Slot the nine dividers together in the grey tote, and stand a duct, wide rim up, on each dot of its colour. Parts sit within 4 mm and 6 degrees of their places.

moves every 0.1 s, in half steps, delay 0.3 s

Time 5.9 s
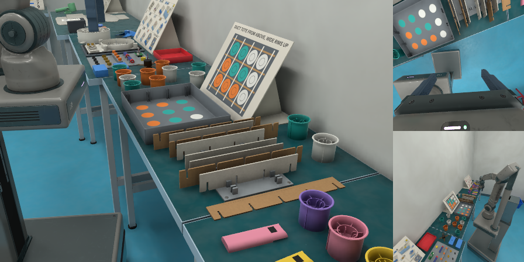C525 R444537473499600500511500401110e370451514

hold
R517512488500500500460
R533526474500498500460
R554542459500494500460
R566554450500490500482
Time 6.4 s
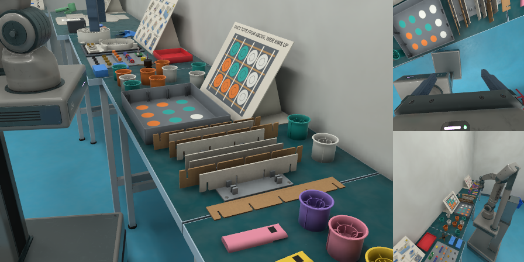C525 R444537473500600500511500401110e370451514

R574558443498488500500
R575560441498488500500
R575560441498488498500
R576560443500488498500
R576560443500486498500
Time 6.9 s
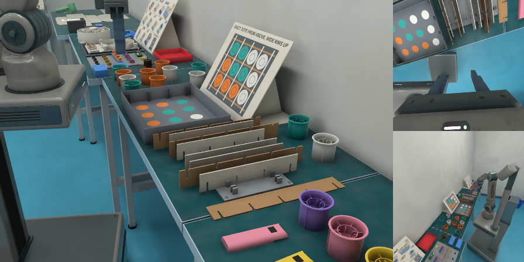C525 R459549461499600500518500402060e395451512

R576560443498486498500
R576560443498488500500
R576560443500488500500
R576560443500488498500
R576560443498490498500
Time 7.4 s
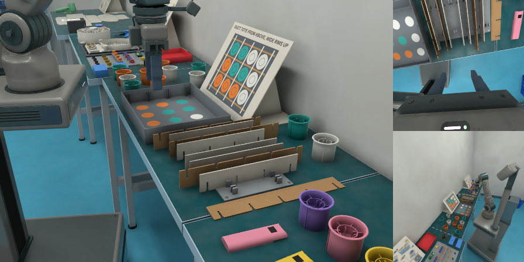C525 R478565446499600500529500404060e424462504

R576558443
R576560443500498498500
R576560443
R576558443
R576558443
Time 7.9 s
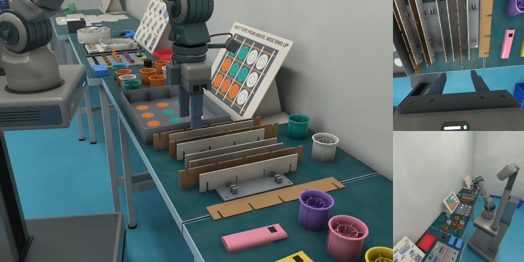C525 R498580431499600499536500407060e444479491

R574560445
R563560452
R550556462
R531544476
R517534488
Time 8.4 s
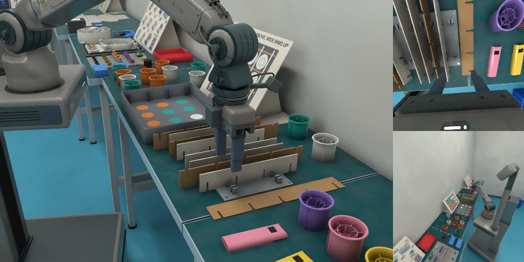C525 R517596416499600500537500407060e457505476

R505518495
hold
hold
hold
hold
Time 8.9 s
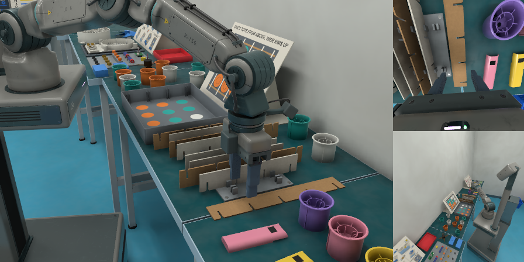C525 R522605412499600500536500407060e460523469

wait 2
R502510500
R504522500
R504536500
R502542500
R500540500
R500532500
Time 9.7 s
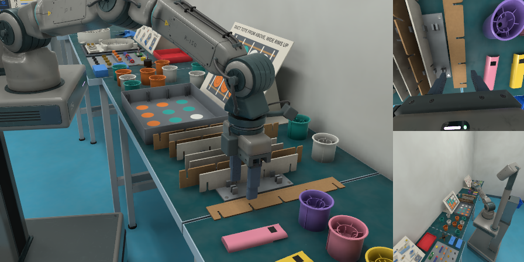C525 R523607412500600499536500407060e460524469

R500536500
R500542498498500502470
hold
hold
hold
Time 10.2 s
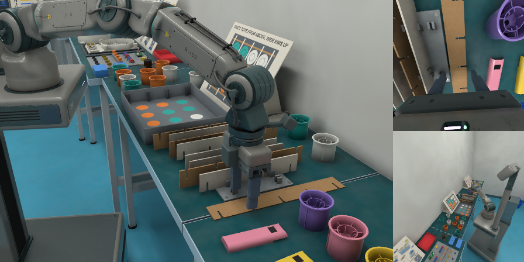C525 R523612412500600501536500407060e460529467

R509540477
R507540477489504495500
R507540477489504495505
hold
hold
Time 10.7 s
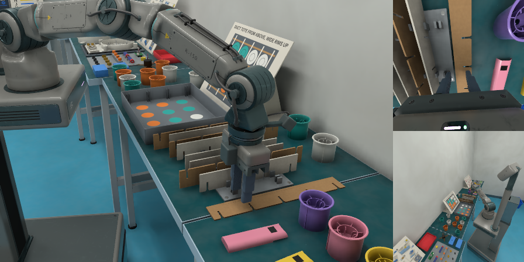C525 R522612415498600504537505407035e460530467

hold
hold
hold
hold
R509540477
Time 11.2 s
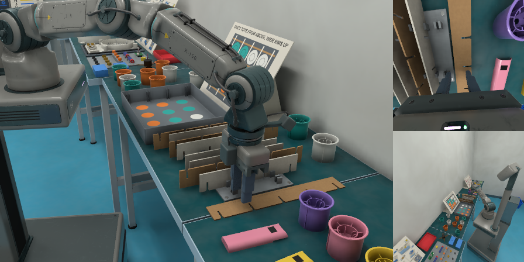C525 R522612415498600504537505407035e460530467

hold
hold
hold
R509540477
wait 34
R509528477489502495510
R509516477489502495525
R504494485
R494472497492500499500
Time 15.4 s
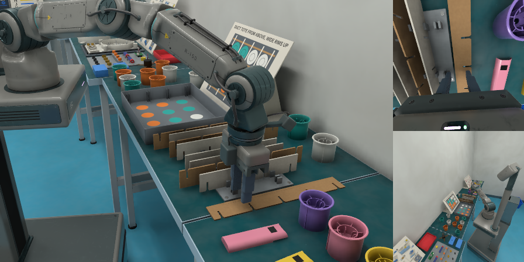C525 R522612415498600504537505407035e460530467

R485458494
R473462489
R464480486
R462494482e493470505
R468502486e496482502
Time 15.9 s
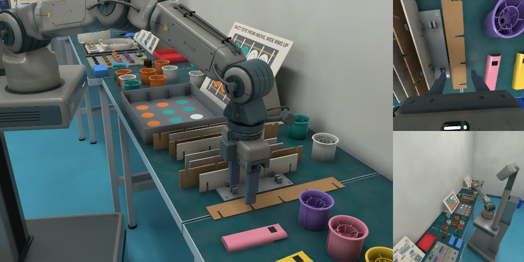C525 R521607411499600500536500407060e459524468

R479502490
R489502495
R496502497
hold
hold
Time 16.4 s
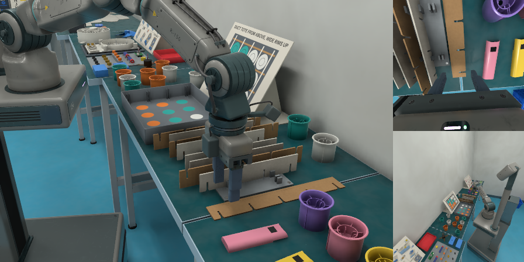C525 R513605408500600499536500407060e457516469

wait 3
R498512500
R498524500
R498536498
R500540498498500500500
R500540500
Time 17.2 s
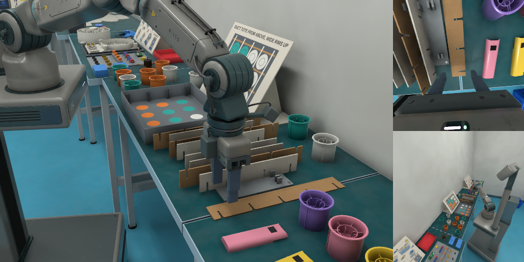C525 R513606408500600499536500407060e457516469

R500534502
R500524500
R500516500
hold
R500504500
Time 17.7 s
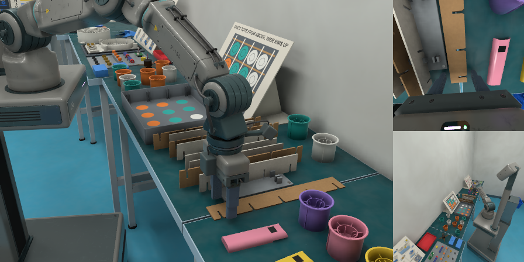C525 R512615408499600499536499407060e459521468

R500504500500500500470
hold
hold
hold
hold
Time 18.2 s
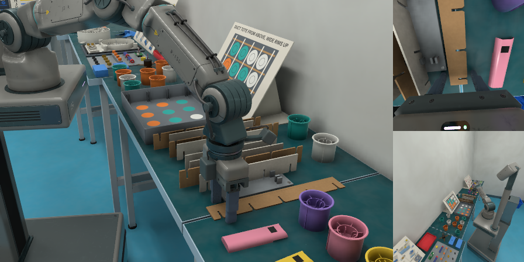C525 R512617408499600499536499407053e459522468

hold
R500490500
R500476500
R500454500
R500440500
R500438500
R500446500
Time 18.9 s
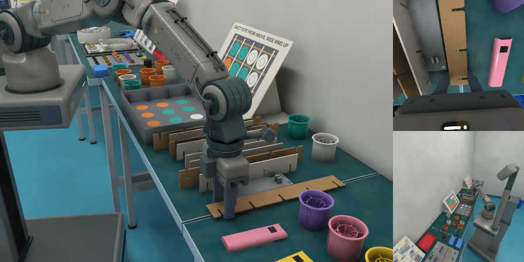C525 R512615408500600499536499407043e458520468

R500462500
R500474500
hold
R500494500
hold
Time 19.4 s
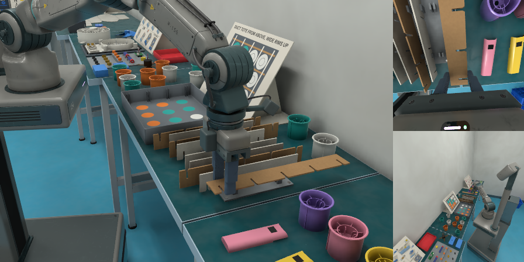C525 R512601408500600499536499407043e456513469

hold
R492494513
R481488528
R466484552
R452490570
R442494586
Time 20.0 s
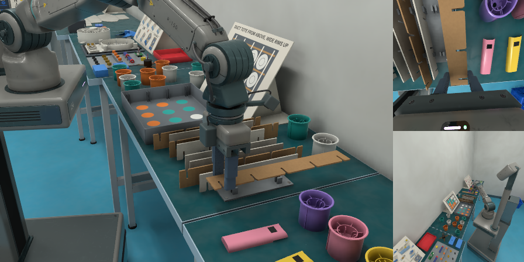C525 R512599408500600499536499407043e456511470

R439498592502500502500e477424561
R437500592e475432559
R437500592e470438556
R437500592e466440552
R437500594e464446549
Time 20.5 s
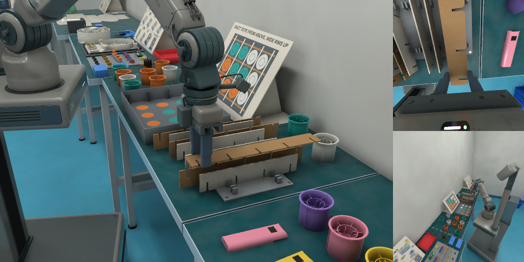C525 R500597427500600499536499407043e451491484

R439500594502500502500e463450547
R439500594e461454545
R437500592e461458543
R437500592e459460543
R439500592502500500500e459464541
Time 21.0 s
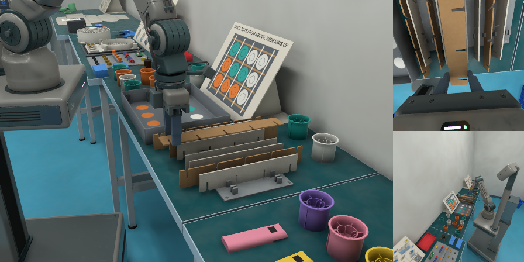C525 R484597451499600499536499407043e442476497

R439500594
R437502594
R439504592
R445512581
R458520566
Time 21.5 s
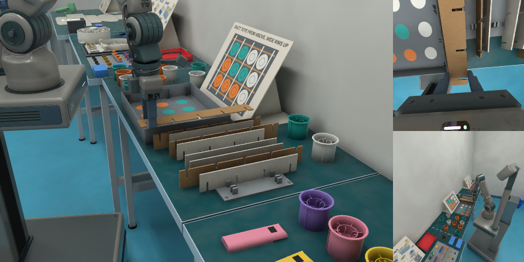C525 R467597475500600500536500407043e431465509

R475528539
R490530515
R498524502
R500516500
R500510500
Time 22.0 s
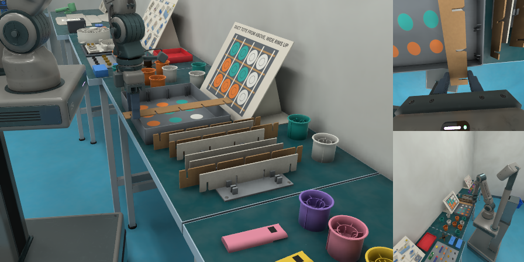C525 R455601494499600500536500407043e426462515

R500508500
R500510500
hold
hold
R500508500500498502514
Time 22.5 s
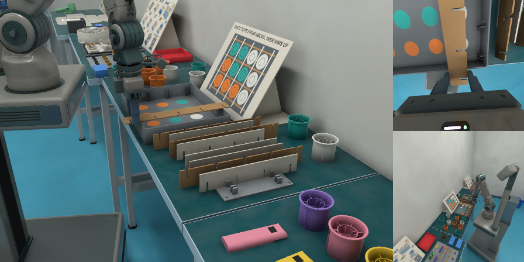C525 R455604495500600500536500407043e429464513

hold
R500508500500500502500
hold
hold
hold
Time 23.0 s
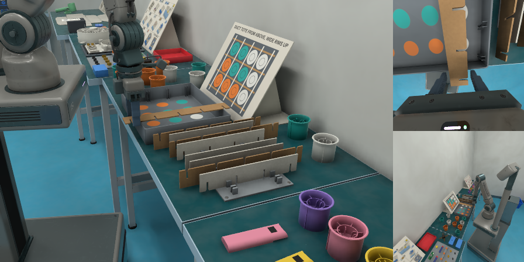C525 R455605495499600500537501407057e430464512

R500480500
R502460500502500500475
R514452502513500505500
R531458504523500509500
R541472503530500513500
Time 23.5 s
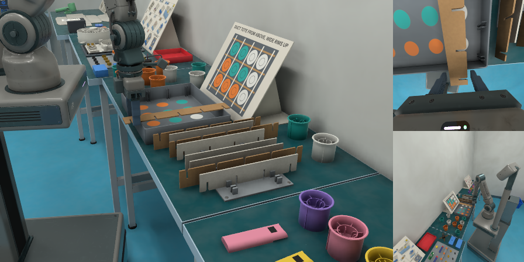C525 R455603495499600501537501407057e429464513

R543482505534500514500e537522471
R543492507534500514500
R545498507534500512500
R543500507534500512500
R543500507534500512500
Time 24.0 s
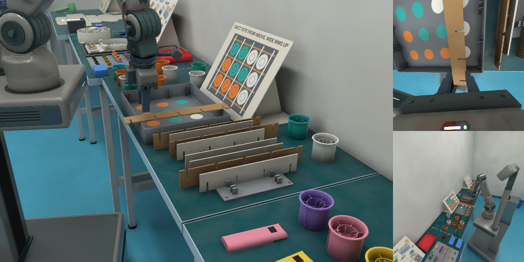C525 R462595496491598520536522409032e428463510

R543502507534500514500
R543502507534500514500
R543504507534502512500
R541506507532502512500
R537508506527500511500
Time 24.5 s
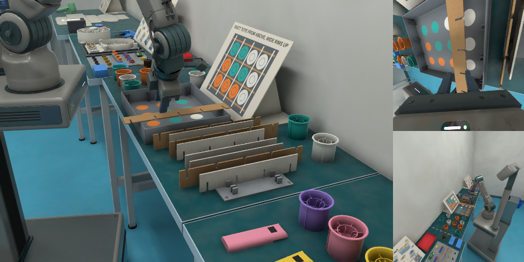C525 R474595497480585548531552421032e442474500

R535508506525500509500
R529512507517500506500
R523514505508500503500
R515510504
hold
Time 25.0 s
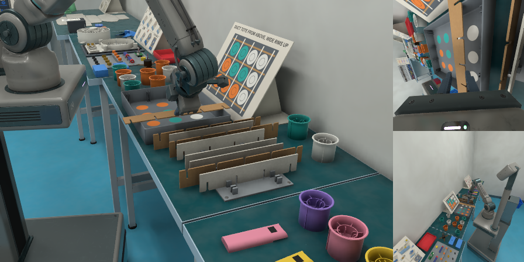C525 R485596499472566570524575439032e453489490

hold
hold
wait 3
R497508508
R492518519
R489524527
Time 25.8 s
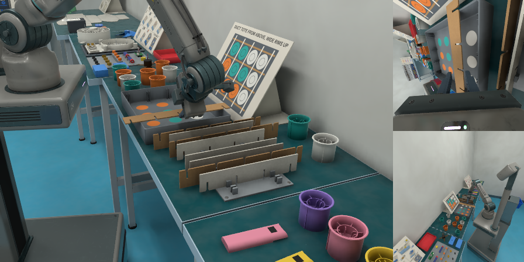C525 R488598499471564571523577440032e455494488

R489526529500502500500
R491522523
R494512517
R497496510
R497484508
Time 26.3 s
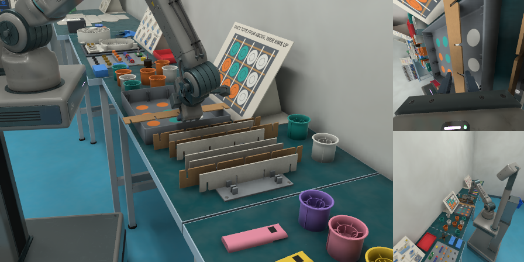C525 R485603505472564572523577440032e456495489

R497480504
R498482504
hold
hold
hold
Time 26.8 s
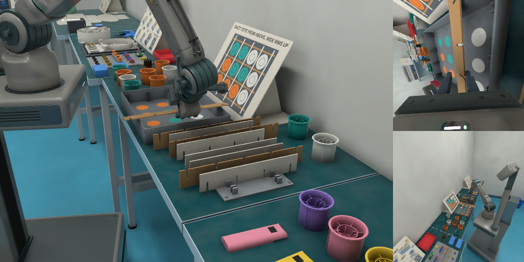C525 R485602507472564572523577440032e456493491

R500500500500500500468
hold
hold
hold
hold
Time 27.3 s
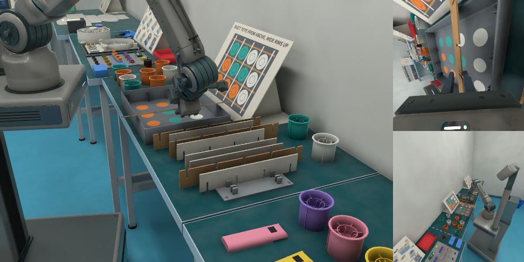C525 R485600508472564572523577440006e455492491

hold
R498490498496502498500
R496476498494506499500e484470516
R488468501492514497500
R482472504487524495500
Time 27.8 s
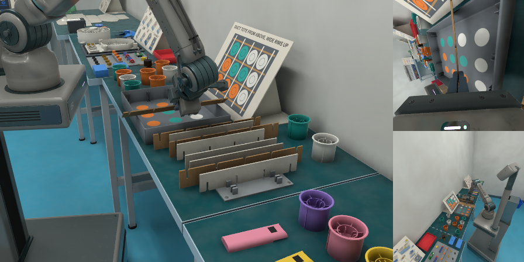C525 R484600508472563572522578441002e455492491

R478480503485530494500
R476484505483532494500
R477490507481534496500
R477492507482534498500
R475492507482534498500
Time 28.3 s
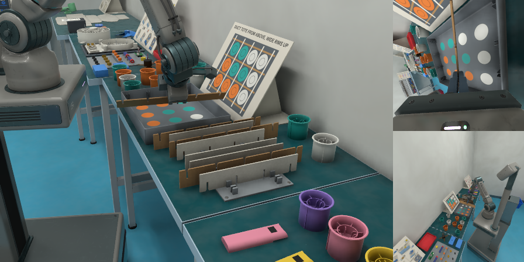C525 R481593508487571569513570430002e447480495

R475492507482534500500
R477494507482534500500
R479496509482532502500
R477496509480532502500
R477496509480534504500
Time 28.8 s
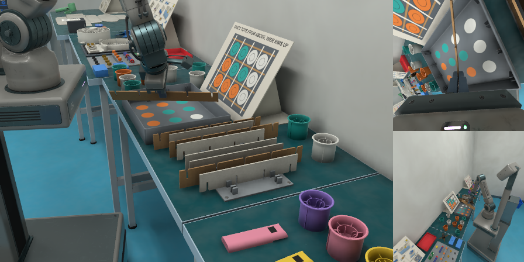C525 R474591510508582556490557418002e434468501

R477498509482534504500
R479498509483534506500
R479498511483532508500
R481498510483532508500
R481500510485534510500
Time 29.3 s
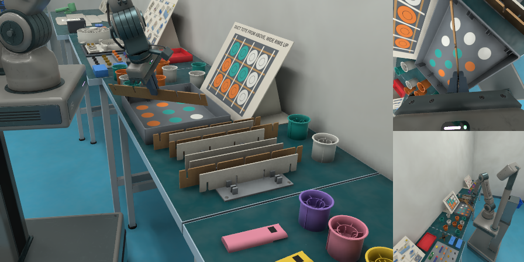C525 R468591513520591537463542417002e422460509

R481500508485534510500
R481500508485534512500
R481502510485534512500
R483502510486534514500
R483502510488534514500
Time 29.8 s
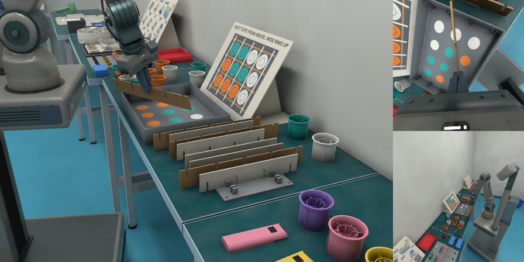C525 R463590515520596518437526427002e413456517

R485502508488534514500
R485504506490534515500
R485504506492530513500
R485506506491526511500
R482510504495520509500
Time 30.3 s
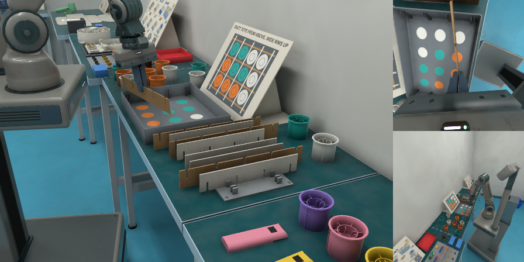C525 R459591517511599501415510448002e411456528

R484514504497512506500
hold
hold
R498500500
hold
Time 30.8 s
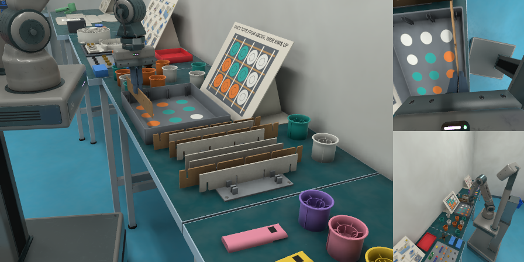C525 R455593518502600495407500463002e413458537

hold
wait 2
R500510500
R500518500
R498522504
R497520506
